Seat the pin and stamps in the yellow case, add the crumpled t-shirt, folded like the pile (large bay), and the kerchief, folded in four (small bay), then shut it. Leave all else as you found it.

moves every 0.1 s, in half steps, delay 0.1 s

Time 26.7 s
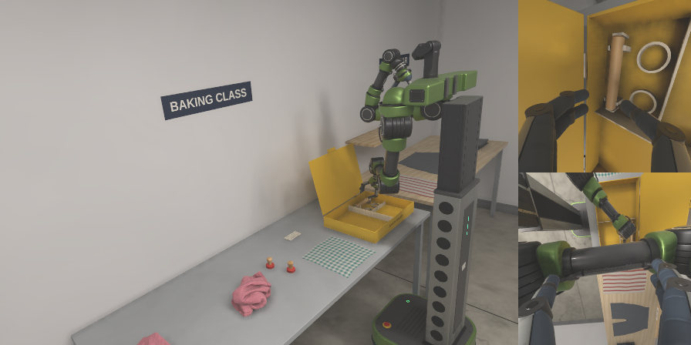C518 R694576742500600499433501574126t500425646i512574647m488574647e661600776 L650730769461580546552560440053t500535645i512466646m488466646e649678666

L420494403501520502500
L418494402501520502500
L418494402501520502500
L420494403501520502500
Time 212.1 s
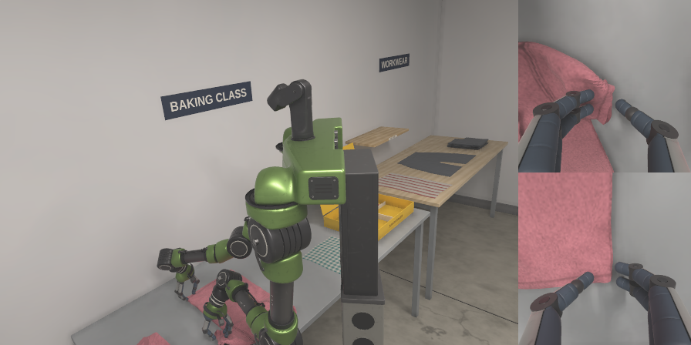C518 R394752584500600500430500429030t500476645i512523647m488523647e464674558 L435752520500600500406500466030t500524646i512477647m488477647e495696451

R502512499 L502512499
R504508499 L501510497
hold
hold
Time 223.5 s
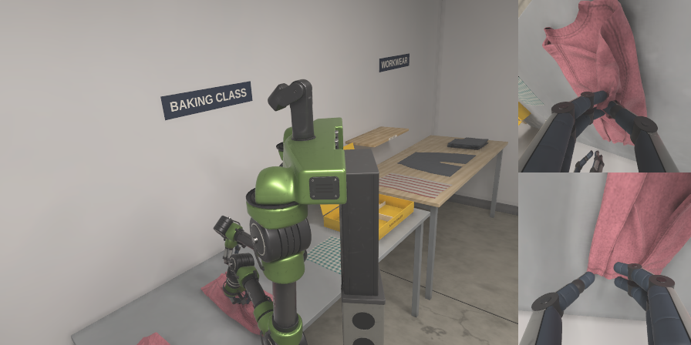C518 R445733619487599502455496411027t500477645i512521647m488521647e513696556 L461732544521588542410535474000t500503646i512495647m488496646e499697447

R588460509506466504500 L521506511498496501500
R593462505508464504500 L527510516498494501500
R595464504508464504500 L530510517497494499500
R595464504508464504500 L529514515495492498500
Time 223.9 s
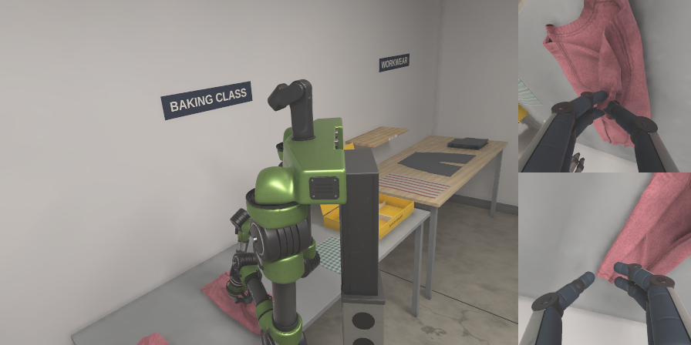C518 R462725621483598502477498403027t500477645i512521647m488521647e527697546 L465734546520588542411534471000t500503646i512495647m488496646e498697449

R595466504507464502500 L527514516492490496500
R595466504507464502500 L526516514490490497500
R595466504507464502500 L526518514490488497500
R596464506507464502500 L524518513492488496500
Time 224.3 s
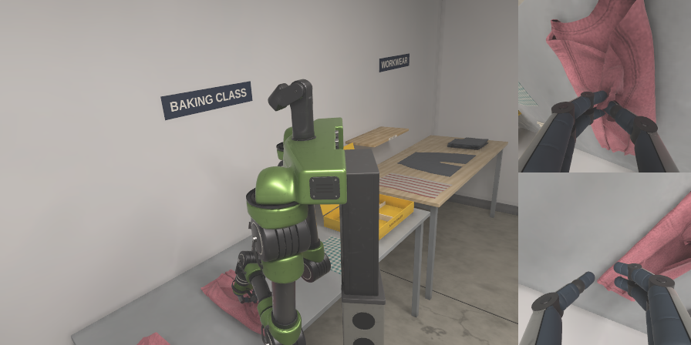C518 R476720622481598502496501400027t500477645i512521647m488521647e532696539 L469737549519590539413534465000t500503646i512495647m488496646e498696451

R591466505507464502500 L521520511492488495500
R563474503507474502500 L519520510492488495500
R532486499 L519520510490488497500
L516522509490488497500
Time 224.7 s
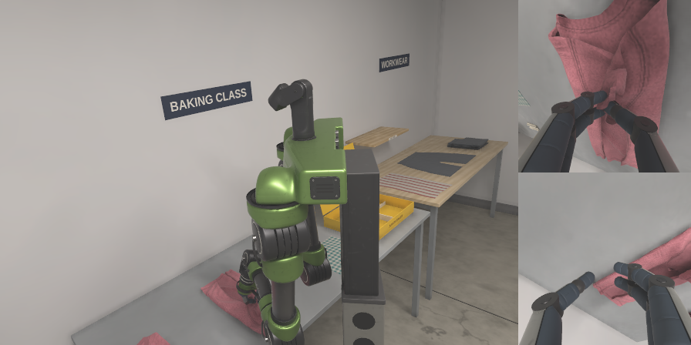C518 R490715623479598502516505401027t500477645i512521647m488521647e532695530 L473741551519592535417534455000t500503646i512495647m488496646e497696457

L513522508492488496500
L513522508492490496500
R501500497 L513522506492490496500
L510520505493490498500
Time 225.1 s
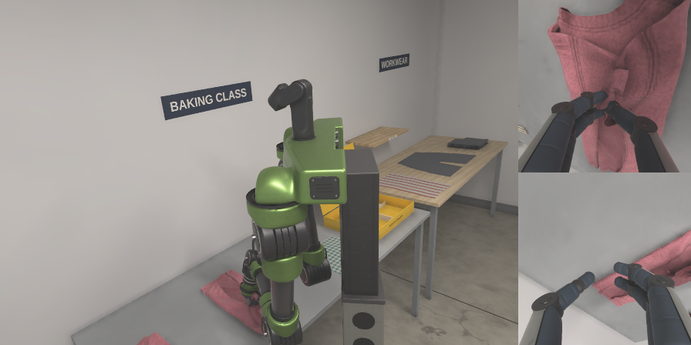C518 R490715623479598502516505401027t500477645i512521647m488521647e532695530 L475745553519593532421533449000t500503646i512495646m488496646e497695459

L507518502495492498500
L506516500495494498500
L506516500495494498500
hold
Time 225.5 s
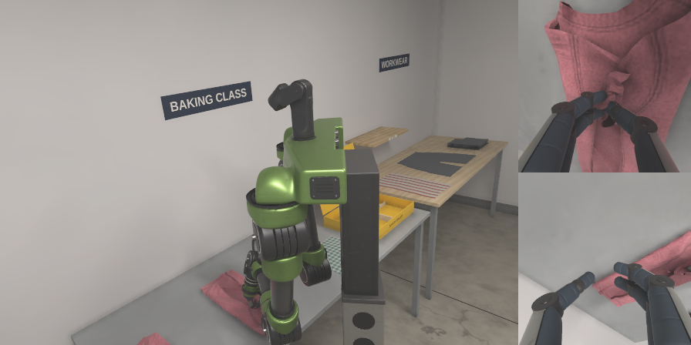C518 R490715623479598502516505401027t500477645i512521647m488521647e532695530 L476748554518594530424533444000t500503646i512495646m488496646e497694462

hold
L502500499
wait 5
L504500499
L504500501
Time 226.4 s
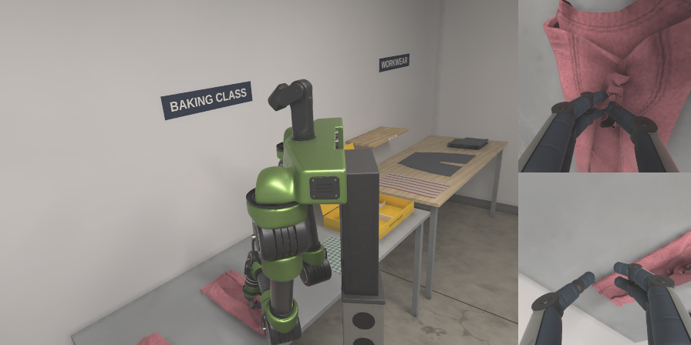C518 R490715623479598502516505401027t500477645i512521647m488521647e532695530 L476749554518594529425532443000t500503646i512495646m488496646e497694463

L507500502
L507500502
L509500501
L507500502
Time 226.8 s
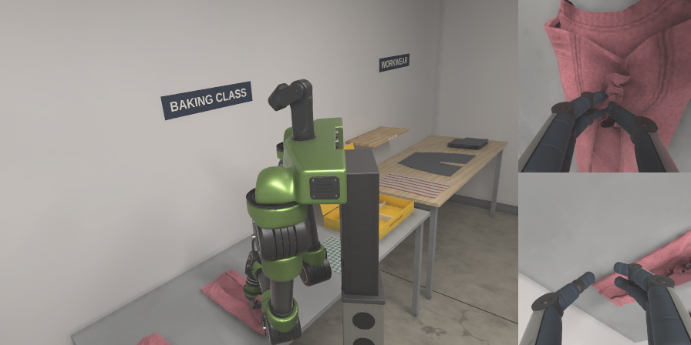C518 R490715623479598502516505401027t500477645i512521647m488521647e532695530 L477749554518594529425532443000t500503646i512495646m488496646e497694464

hold
hold
L502498499
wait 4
L503498497
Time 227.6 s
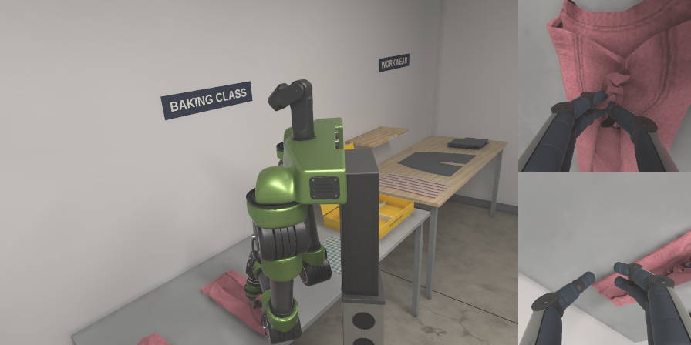C518 R490715623479598502516505401027t500477645i512521647m488521647e532695530 L478749555518594529425532443000t500503646i512495646m488496646e497694464

hold
hold
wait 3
L504498501t500483489i500513493m500512493
L506498500t500500497i500499498m500498498
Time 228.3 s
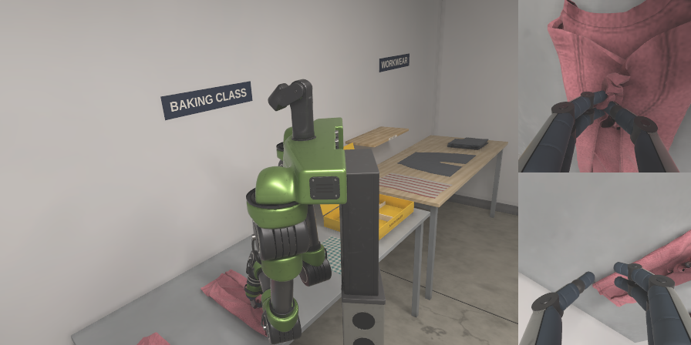C518 R490715623479598502516505401027t500477645i512521647m488521647e532695530 L478749555518594529425532443000t500503646i512495646m488496646e497694464

L507498502t500513499i500487500m500488500
L507498502t500515501i500486501m500486501
L507498502t500519501i500485501m500484501
L507498502t500510501i500493501m500491501
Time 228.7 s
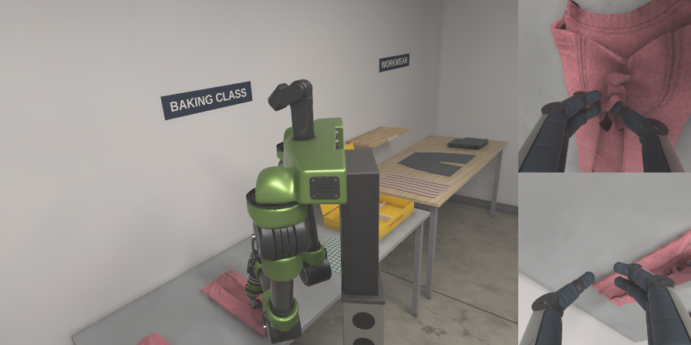C518 R490715623479598502516505401027t500477645i512521647m488521647e532695530 L479749556518594529425532443018t500518645i512482646m488483646e497694465

L507498502t500504500m500496500
L507498502
L510498503t500499500i500501500m500501500
L515498505
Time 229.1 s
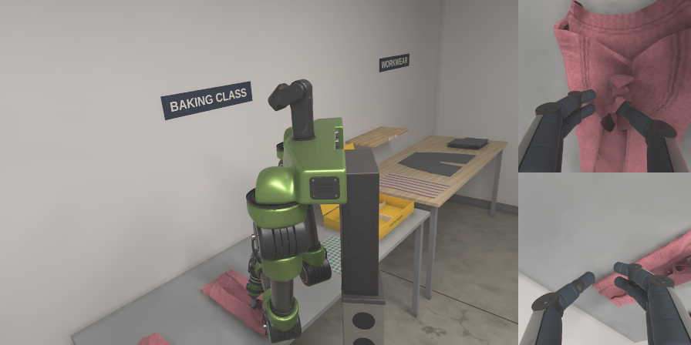C518 R490715623479598502516505401027t500477645i512521647m488521647e532695530 L480749556518594529425532443025t500522645i512479647m488480647e497694465

L520498510
L524500513
L524500515
L524500513
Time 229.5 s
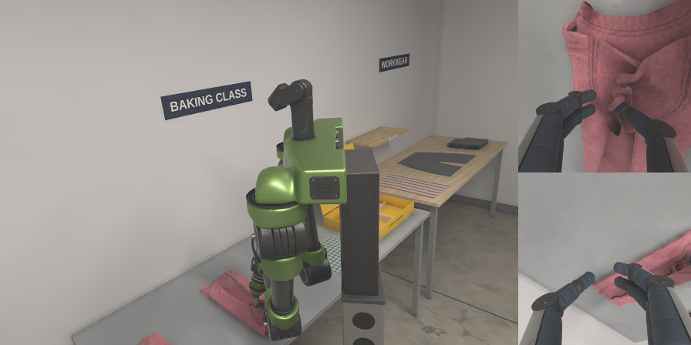C518 R490715623479598502516505401027t500477645i512521647m488521647e532695530 L484749559518594529425532443024t500521645i512480647m488480647e498693467

L524498513
L526500512
L526500514
L526500514
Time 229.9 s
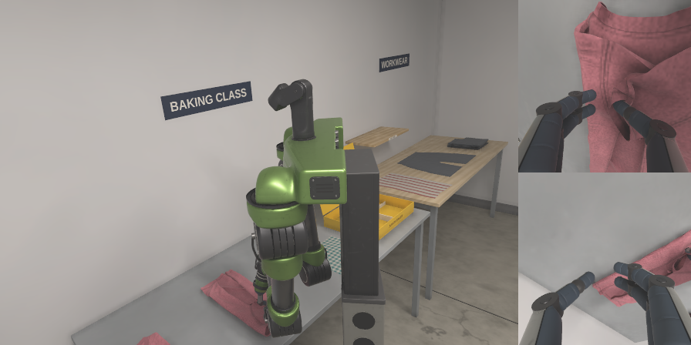C518 R490715623479598502516505401027t500477645i512521647m488521647e532695530 L488749561518594529425532443024t500521645i512480647m488480647e499692469

L524498515
L526498512
L523498511
L518498508
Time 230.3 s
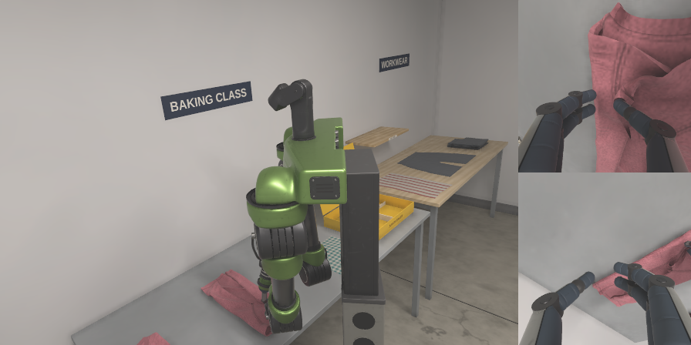C518 R490715623479598502516505401027t500477645i512521647m488521647e532695530 L492749564518594529425532443024t500521645i512480647m488480647e500692472

hold
hold
L501500497
hold
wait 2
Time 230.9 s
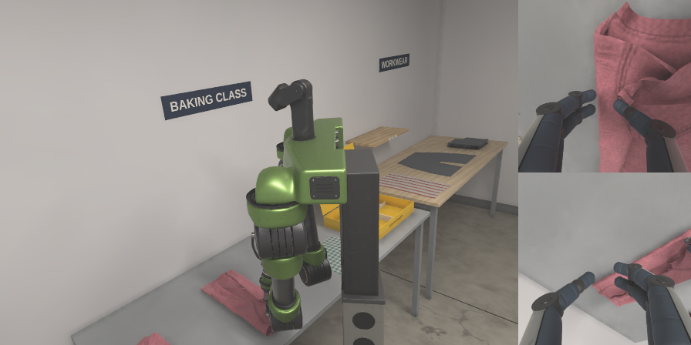C518 R490715623479598502516505401027t500477645i512521647m488521647e532695530 L493749565518594529425532443024t500521645i512480647m488480647e500691472

hold
L499494496
L499488496
L496482495
L496482495
L496482495
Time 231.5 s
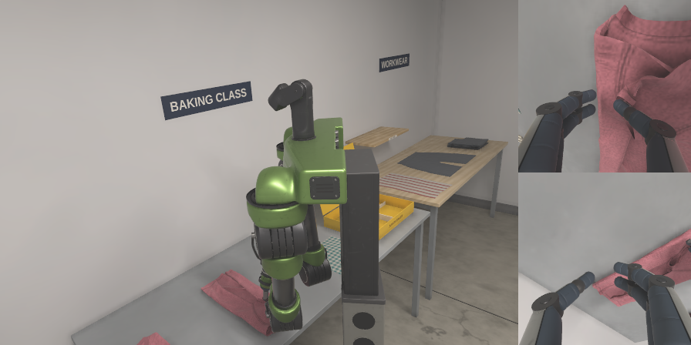C518 R490715623479598502516505401027t500477645i512521647m488521647e532695530 L493747564518594529425532443024t500521645i512480647m488480647e500692472

L495482493
L493476492503504501500
L488470490507508502500
L484468486508510504500
